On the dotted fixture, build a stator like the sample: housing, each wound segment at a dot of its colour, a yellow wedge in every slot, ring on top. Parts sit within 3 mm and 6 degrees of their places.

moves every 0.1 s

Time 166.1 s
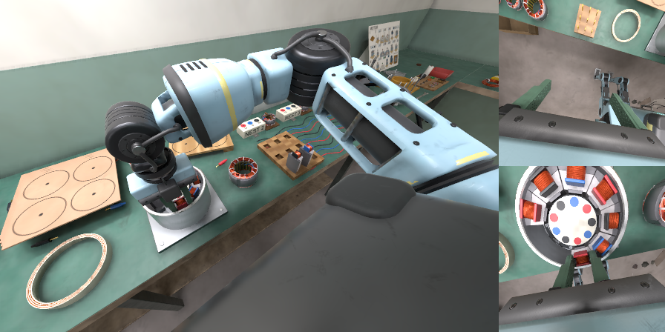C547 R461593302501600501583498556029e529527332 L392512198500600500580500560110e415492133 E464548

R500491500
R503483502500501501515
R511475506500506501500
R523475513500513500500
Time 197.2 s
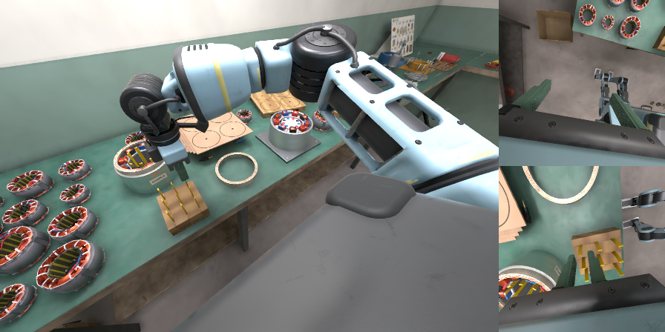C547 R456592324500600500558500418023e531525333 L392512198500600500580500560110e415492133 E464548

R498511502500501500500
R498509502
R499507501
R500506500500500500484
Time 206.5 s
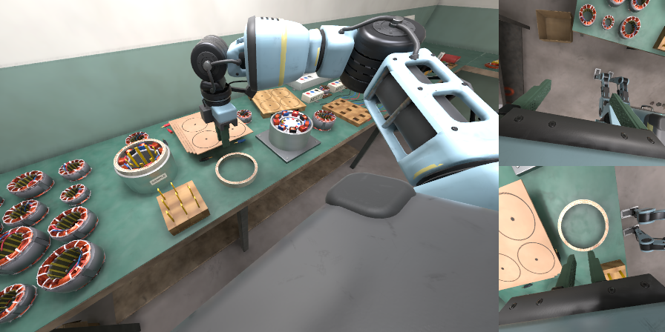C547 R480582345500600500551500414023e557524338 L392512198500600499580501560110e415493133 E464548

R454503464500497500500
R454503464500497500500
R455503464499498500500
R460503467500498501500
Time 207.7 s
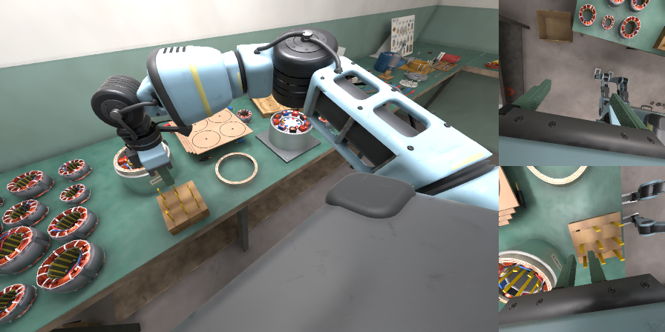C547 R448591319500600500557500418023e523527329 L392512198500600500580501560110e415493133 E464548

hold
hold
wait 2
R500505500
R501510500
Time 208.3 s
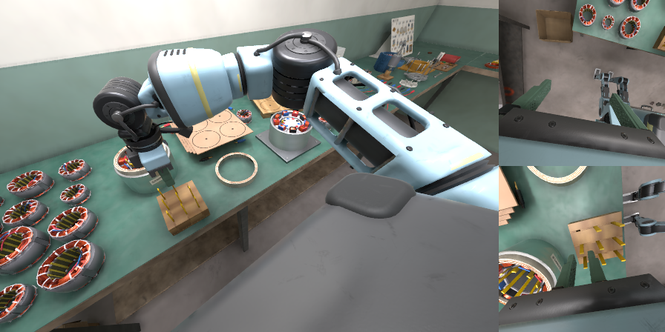C547 R448592319500600500557500418023e523527330 L392512198500600500580500560110e415493133 E464548

R501511500
R500509500
R500508500
R500506500500500500484
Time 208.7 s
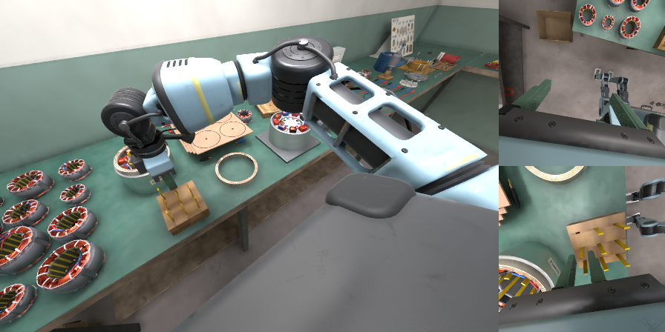C547 R448596319500600500557500418023e523529330 L392512198500600500580500560110e415493133 E464548

R500503500
hold
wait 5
R500499500
R500492500
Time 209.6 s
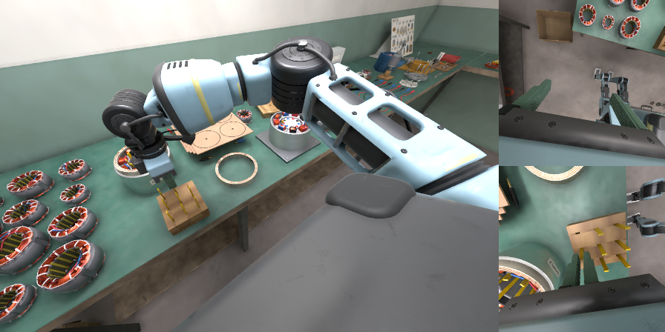C547 R448596319500600500557500418008e523529330 L392512198500600500580500560110e415493133 E464548

R500482500
R500473500
R500465500e502480496
R499456500
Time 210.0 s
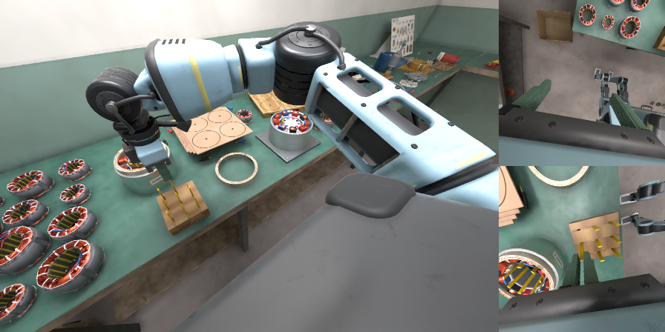C547 R448585319500600500557500418008e524523329 L392512198500600500580500560110e415493133 E464548

R502450502500499500500
R516457511500497500500
R532470522500495500500
R543485530500493500500
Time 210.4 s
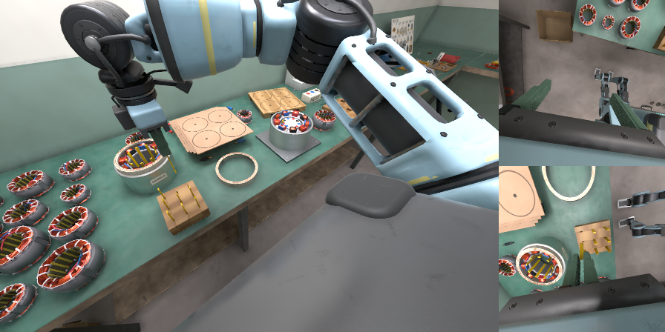C547 R455567324500600500560500420008e532515330 L392512198500600500580500560110e415493133 E464548

R547496533500492500500
R548500534500492500500
R549500534500492499500
R549500534500492499500e546505506
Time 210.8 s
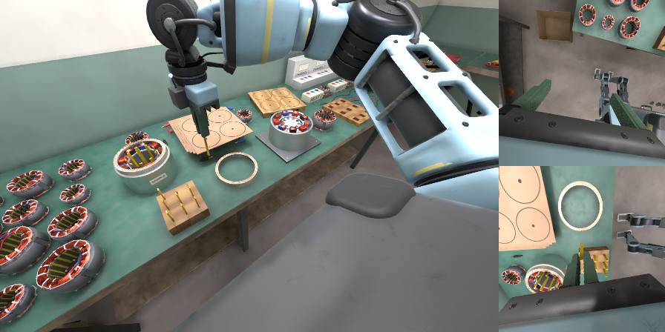C547 R476566339500600500569500428008e553517336 L392512198500600500580500560110e415493133 E464548

R549500534500491500500e544504503
R548500534500491500500
R549500534500492499500
R549500534500492499500
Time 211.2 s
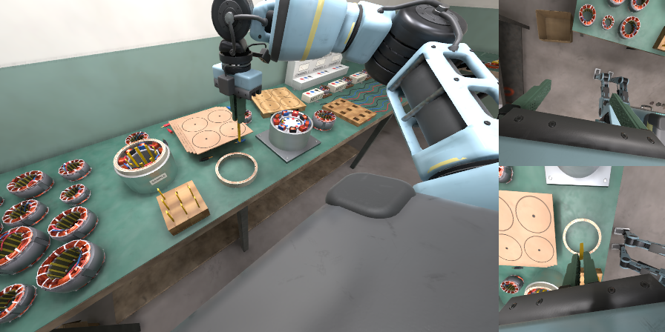C547 R497566354500600500578500438008e572520337 L392512198500600500580500560110e415493133 E464548

R549500534500492500500
R548500534500492500500
R548500534501492499500e529507493
R547500533501492499500e524504493
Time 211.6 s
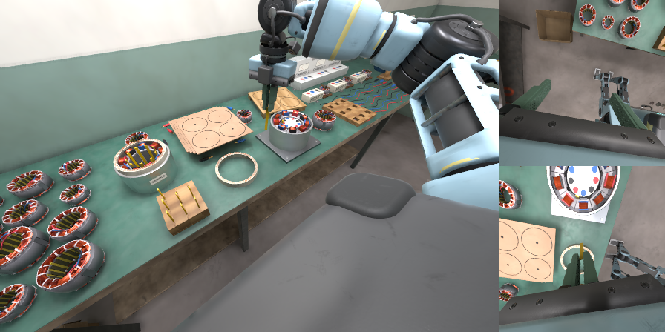C547 R519566369500600500585500448008e586525334 L392512198500600500580500560110e415493133 E464548

R545500531500492500500e520504494
R538501527500494500500
R529503521501495500500
R519507513501496499500
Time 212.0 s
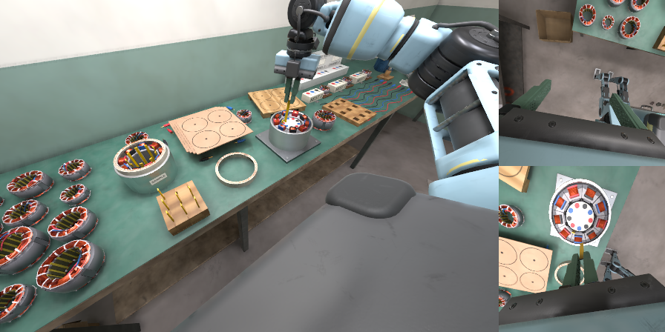C547 R535567380499600499590500457008e593527332 L392512198500600500580500560110e415492133 E464548

R512509508
R505512504500499500500
R501514501
R500510500
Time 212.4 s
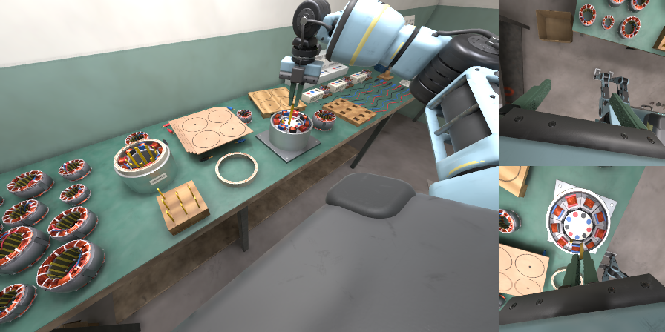C547 R539572383500600500591500459008e595529332 L392512198500600500580500560110e415493133 E464548

R500505500
hold
hold
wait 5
R500501500
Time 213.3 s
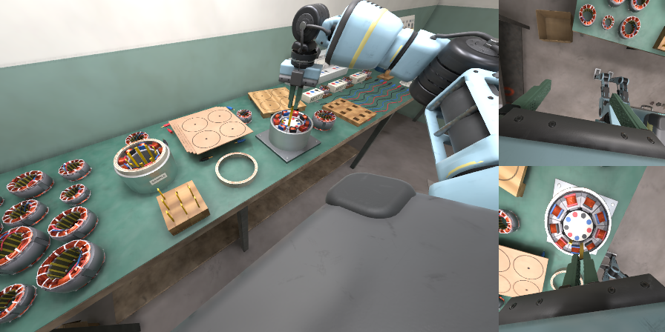C547 R539573383500600500591500459008e595529332 L392512198500600500580500560110e415492133 E464548

R500504501499500499500
R500505502
R499504501
R500503499
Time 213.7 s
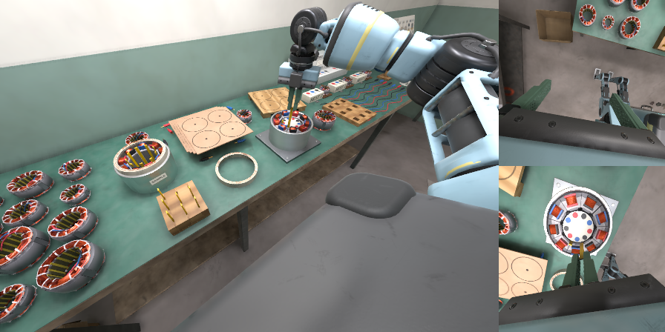C547 R538575383501600499591499459008e594530332 L392512198500600500580500560110e415492133 E464548

R500504498
R500505499
R500505500
R500505500
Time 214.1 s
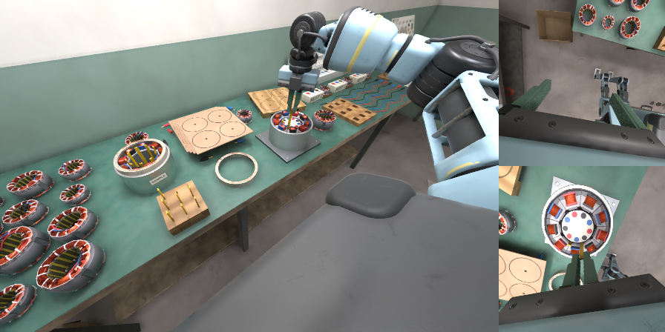C547 R538577383501600499591499459008e595531332 L392512198500600500580500560110e415492133 E464548

hold
hold
R500501500
R500507500
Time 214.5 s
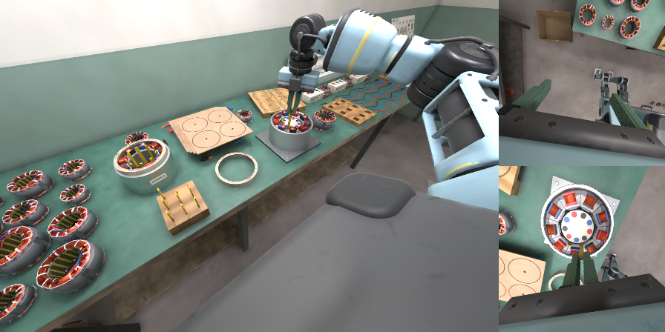C547 R538578383501600499591499459008e595531332 L392512198500600500580500560110e415492133 E464548

R500514500
R500519500
R500521500
R500518500
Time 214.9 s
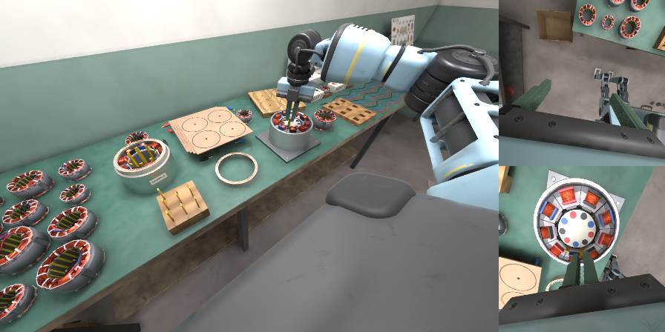C547 R538586382501600499591499459008e596534332 L392512198500600500580500560110e415493133 E464548

R500513500
R500510500
R500507500500500500509
R500504500
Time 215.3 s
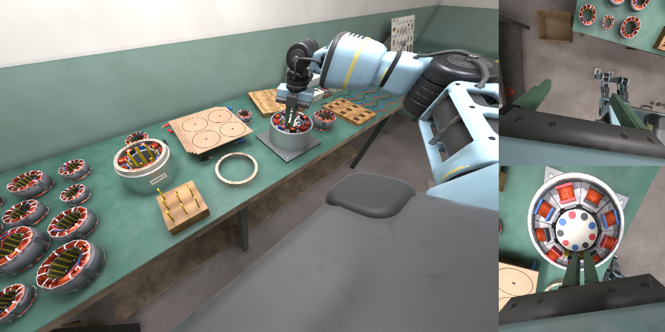C547 R538590383501600499591499459016e596535332 L392512198500600500580500560110e415493133 E464548

hold
hold
hold
hold
R500491500
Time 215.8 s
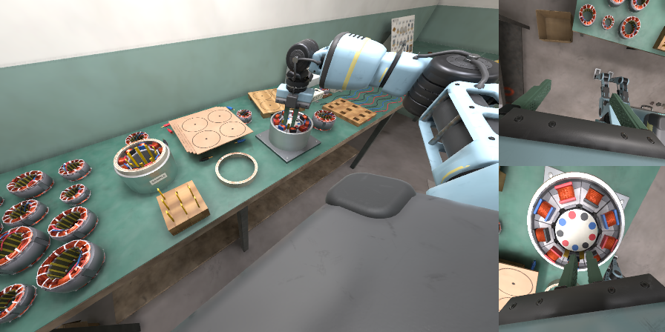C547 R538590382501600499591499459017e596535332 L392512198500600500580500560110e415492133 E464548

R499482499500499500506e499491499
R493475493500492500500
R485473484500484500500
R472483472500472500500
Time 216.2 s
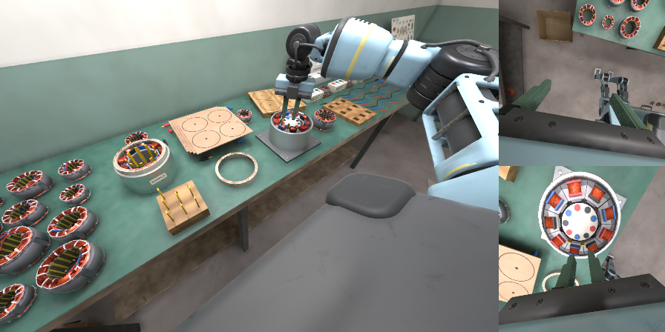C547 R535580379501600499595499470023e595531332 L392512198500600500580500560110e415492133 E464548

R462496461500461500500
R458503456500457500500
R456503455499455501500e482494506
R456504455499455501500
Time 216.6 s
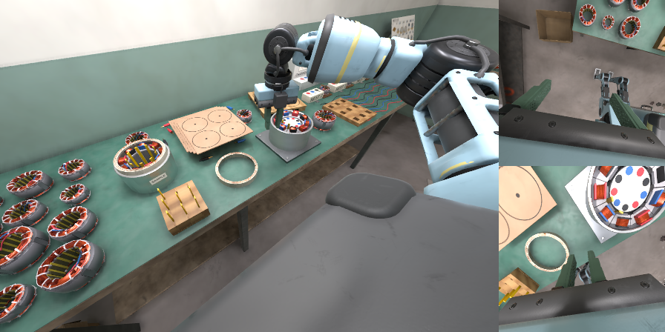C547 R518580361501600499595499532023e589530334 L392512198500600499580501560110e415492133 E464548

R456504455500455501500
R456504455500455501500
R456503455499455500500e464495507
R457503455499455500500
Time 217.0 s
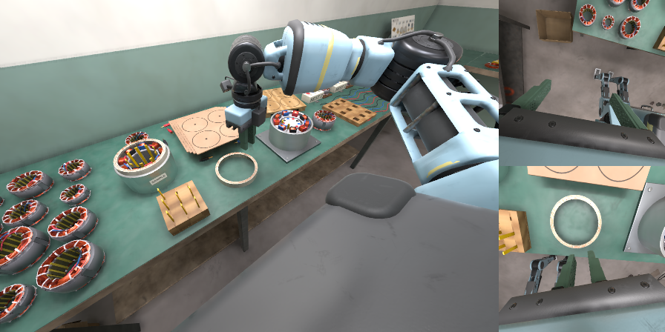C547 R499581341501600500552500585023e575528338 L392512198500600499580501560110e415492133 E464548

R456503454500455501500
R456503455500455501500
R458504456500456500500e452499499
R461504459500460501500e455499496
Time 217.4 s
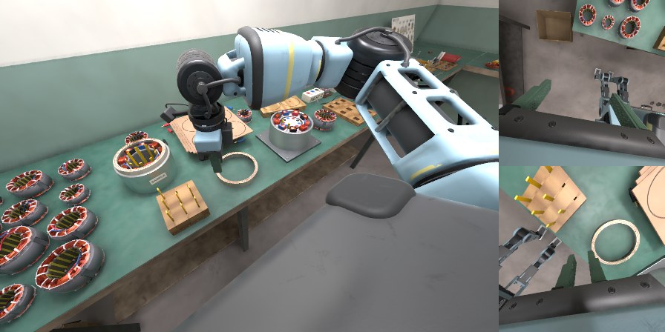C547 R480583321501600501486500599023e554527339 L392512198500600499580501560110e415492133 E464548

R466505465499465501500e460500494
R474506473499473500500
R482507481500481500500
R491513490500490501500
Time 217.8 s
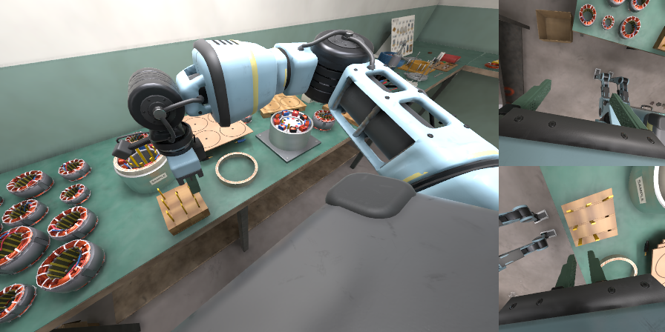C547 R468585309501600500446500584023e539528336 L392512198500600499580501560110e415492133 E464548

R496516497500496501500
R499512500
R500507500
hold
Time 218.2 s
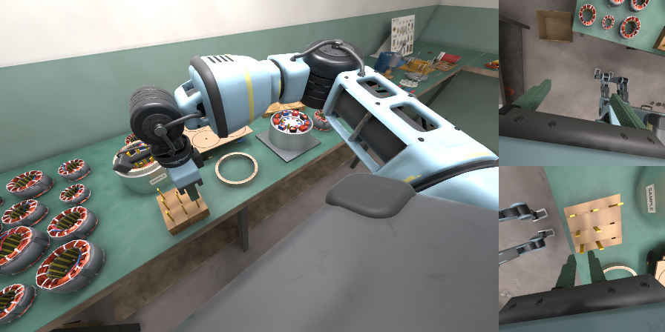C547 R467590308500600500443500582023e538531336 L392512198500600500580500560110e415492133 E464548

hold
hold
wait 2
R500505500
R500510501
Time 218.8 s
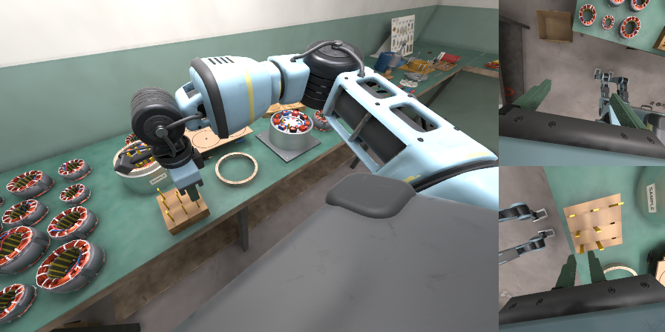C547 R467591308500600500443500582023e538532336 L392512198500600500580500560110e415492133 E464548

R500510501
R500508500
R500507500
R500506500500500500484
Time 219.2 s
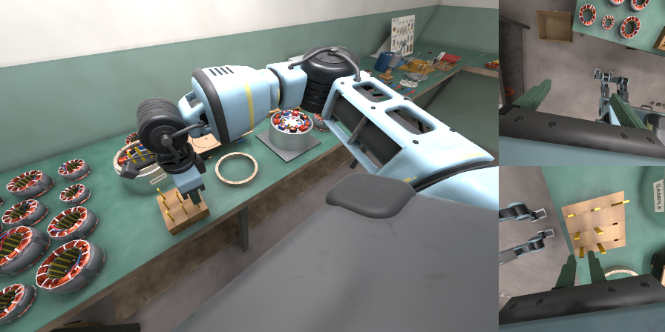C547 R467595308500600500443500582023e538534336 L392512198500600500580500560110e415492133 E464548

R500504500
hold
hold
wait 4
R500499500
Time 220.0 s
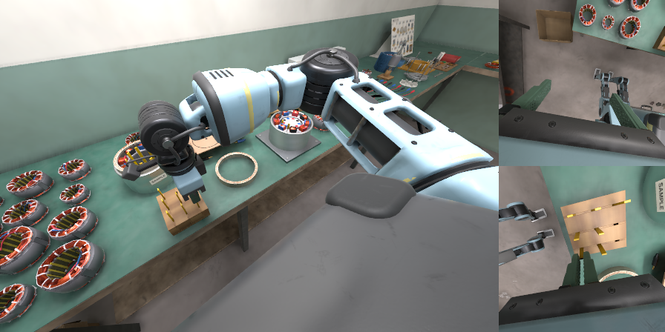C547 R467596308500600500443500582008e538534336 L392512198500600500580500560110e415492133 E464548

R500492500
R500483500
R500473500
R500466500
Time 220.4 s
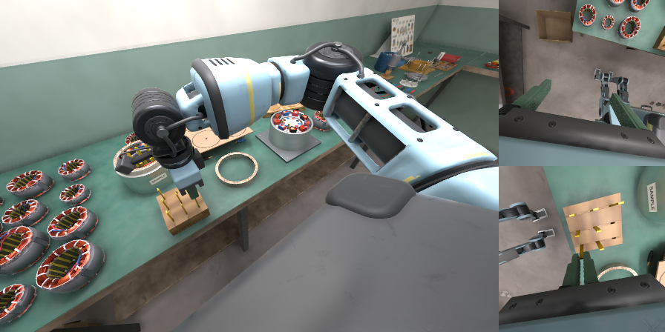C547 R467589308500600500443500582008e538531336 L392512198500600500580500560110e415492133 E464548

R500456500
R502451502500502500500e504472495
R513457512500509500500
R526469524500518499500
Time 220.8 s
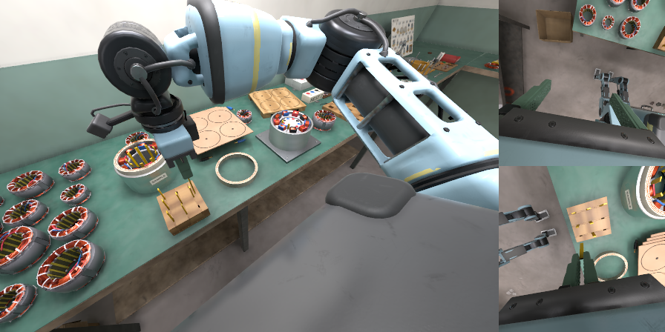C547 R469570310500600501448499585008e542521335 L392512198500600500580500560110e415493133 E464548

R537484534499525499500
R541495539500528500500
R543500541500529500500
R543500541500530500500e548503500
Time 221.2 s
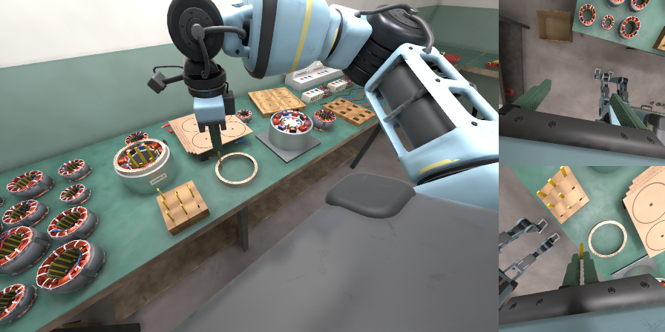C547 R486566326500600500487500599008e562521337 L392512198500600500580500560110e415493133 E464548

R543500540500530499500
R543500540500530499500
R543501540500529500500
R543501540500529500500
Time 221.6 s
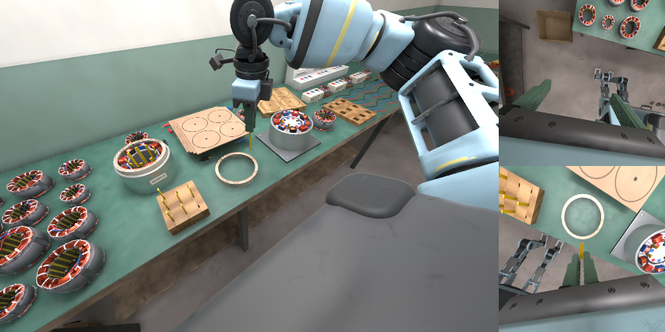C547 R505566344500600499532501595008e581524336 L392512198500600500580500560110e415492133 E464548

R543500540500530499500e531505492
R543500540501530499500e528503491
R543500540501529500500
R543500540500529500500
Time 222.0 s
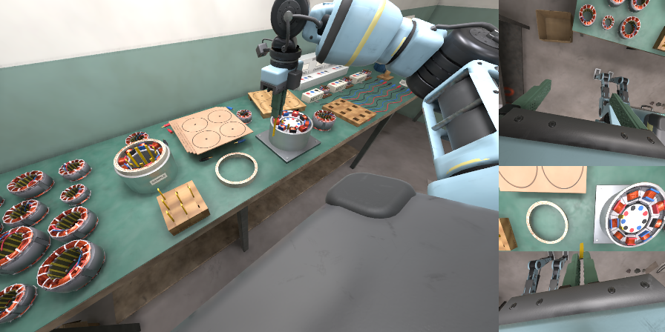C547 R524566362500600500570500571008e593527332 L392512198500600500580500560110e415493133 E464548

R541500539500528499500
R538500536500526499500
R532501529501522499500
R525503523501517500500
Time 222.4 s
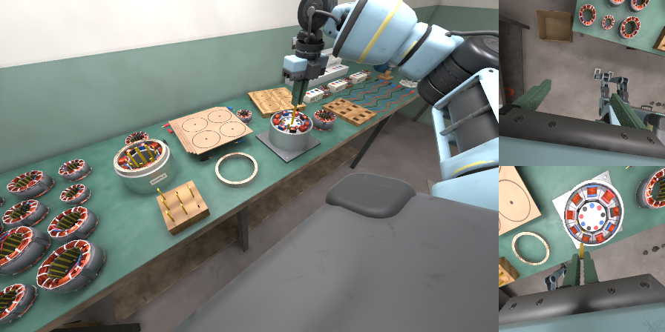C547 R541566377500600499592500538008e599529330 L392512198500600500580500560110e415493133 E464548

R516506516501511500500
R510509510500507500500
R505512505
R501514501
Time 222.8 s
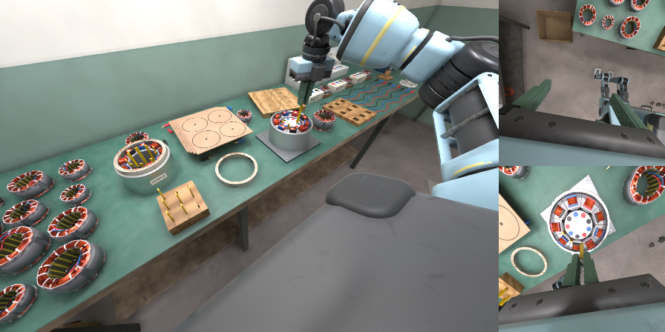C547 R546570382500600499596500527008e600531330 L392512198500600500580500560110e415493133 E464548

R499510500501500499500e501498499
R499505500e501499499
hold
hold
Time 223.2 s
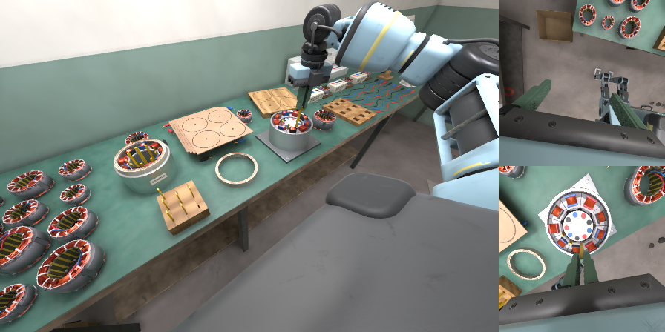C547 R546573382501600500596499527008e600531330 L392512198500600500580500560110e415493133 E464548

R500500500
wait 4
R500501500
R500503501
R501505501
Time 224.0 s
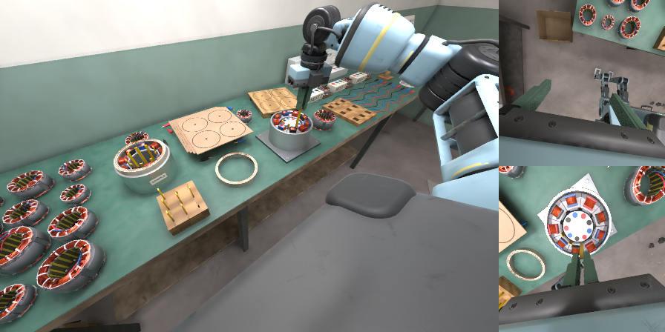C547 R546574382501600500596499527008e600532330 L392512198500600500580500560110e415493133 E464548

R501504500
R500503499
R500504499
R500505499
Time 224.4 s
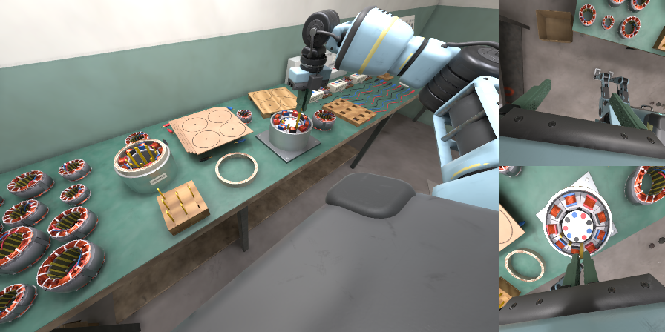C547 R546576382501600500596499527008e601532330 L392512198500600500580500560110e415493133 E464548

R500505499
R500505500
hold
hold
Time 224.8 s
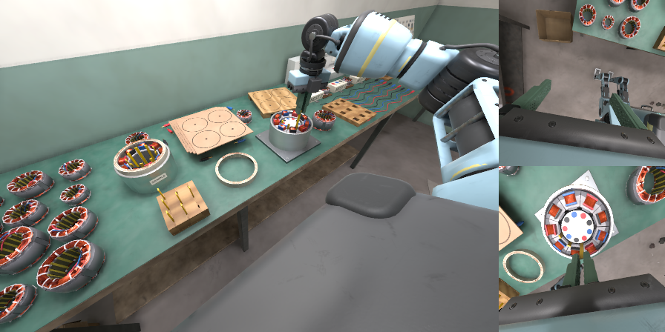C547 R546577382501600500596499527008e601533330 L392512198500600500580500560110e415493133 E464548

hold
R500507500
R500515500
R500520500
R500521500
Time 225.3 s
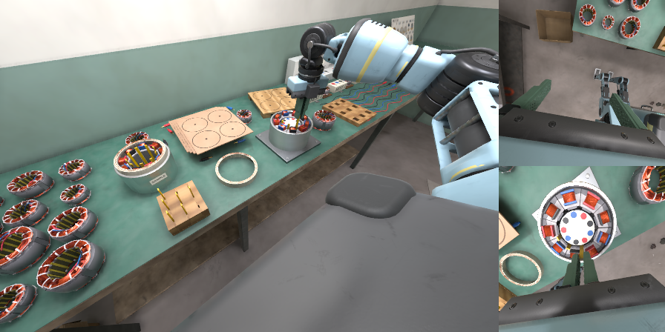C547 R546583382501600500596499527008e601535330 L392512198500600500580500560110e415493133 E464548

R500518500
R500513500
R500509500
R500508500500500501509
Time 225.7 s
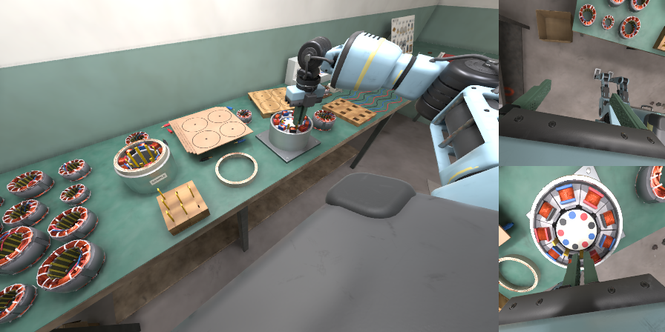C547 R546589382501600500596499527008e602536330 L392512198500600500580500560110e415493133 E464548

R500505500
R500501500500500500500
hold
hold
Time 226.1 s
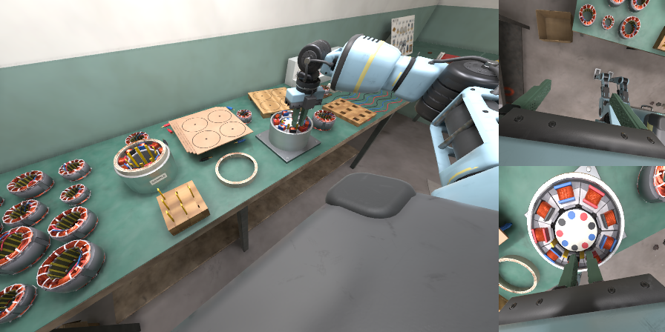C547 R546590382500600500596500527017e602537329 L392512198500600500580500560110e415493133 E464548

hold
hold
hold
hold
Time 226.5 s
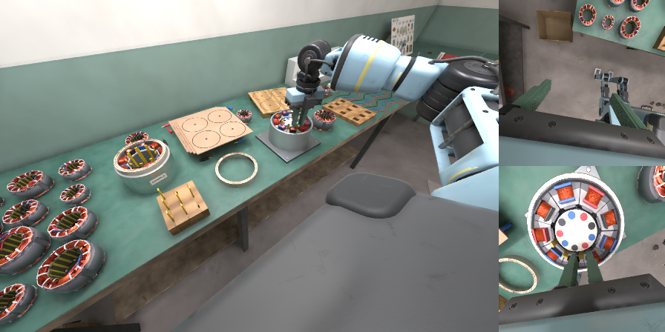C547 R546590382500600500596500527017e602537329 L392512198500600500580500560110e415493133 E464548

hold
hold
R500492500
R499483499500499500506e499493499
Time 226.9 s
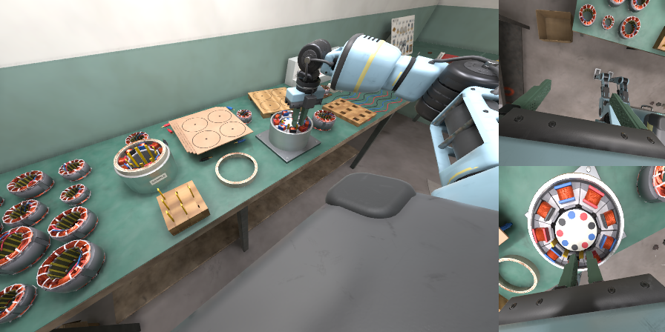C547 R546589382500600500596500527017e602537329 L392512198500600500580500560110e415493133 E464548

R493476495500496500500e497488500
R485474488500491500500e495491502
R472482478500482500500e491493504
R461495470500475500500
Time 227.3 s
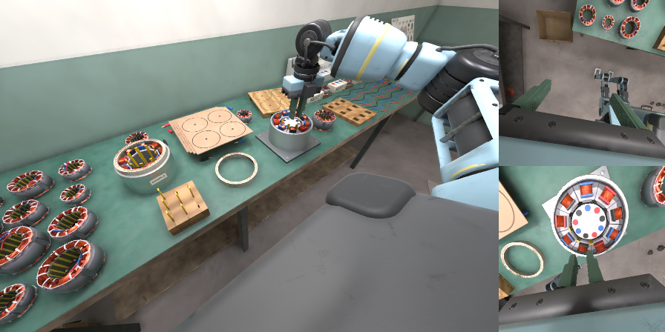C547 R539579377500600500591500541023e600532330 L392512198500600500580501560110e415493133 E464548

R455502466500471500500
R453503464500470500500
R453503464499470500500
R453503464499470500500e471494510
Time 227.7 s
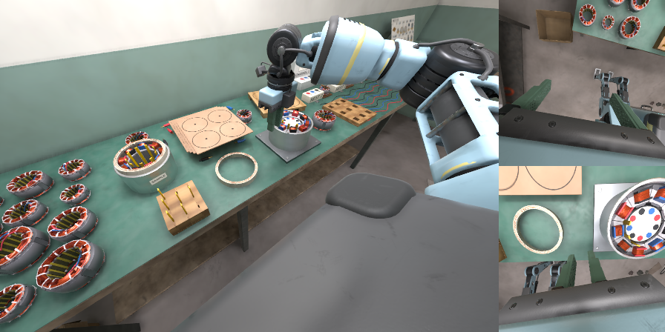C547 R519580361500600500564500577023e590531334 L392512198500600500580501560110e415492133 E464548

R454504464500470500500e468491509
R454503464500471500500
R453503464500471500500
R453503465499470500500
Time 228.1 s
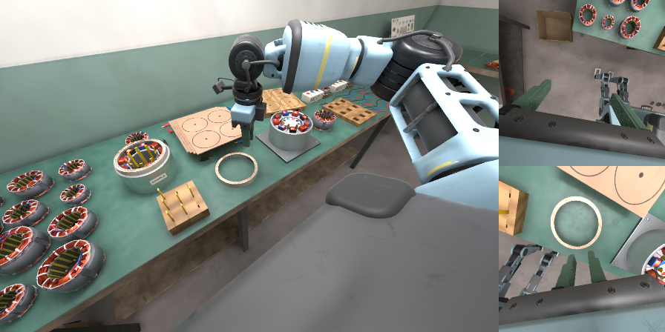C547 R498582345501600501524499597023e574529338 L392512198500600499580501560110e415493133 E464548

R454503465499470500500
R454503464500470501500e454497501
R454503464500471501500e452497498
R455503465500472501500e453500496
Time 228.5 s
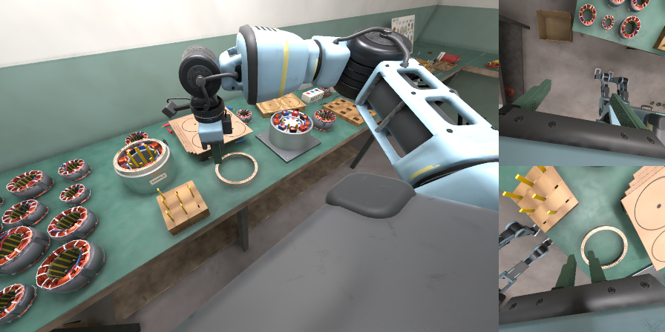C547 R478583329501600500478500598023e554527339 L392512198500600499580501560110e415492133 E464548

R460504469500475501500e458502494
R467505475500479500500e465501493
R476507482499484500500
R483507487500489501500
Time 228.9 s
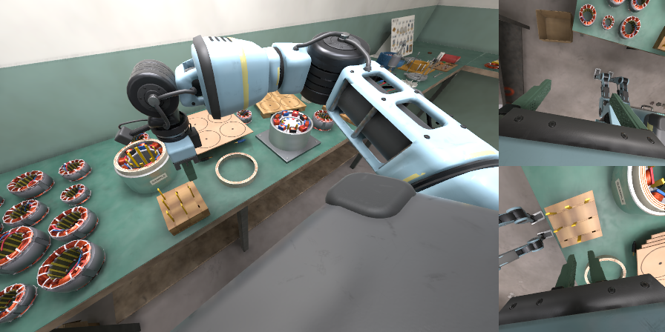C547 R463585318500600500448500585023e538529336 L392512198500600500580501560110e415493133 E464548

R492513493500494500500
R497515498
R500511500
R500505501
